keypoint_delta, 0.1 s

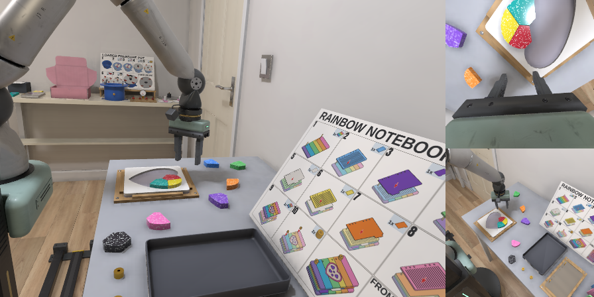R -82 285 801, 0 100 -1, -93 0 37, 55. Base. Camera 349, 2 29 96, 100 -8 0

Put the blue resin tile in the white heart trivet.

R527502546505500530494500475 B500500500
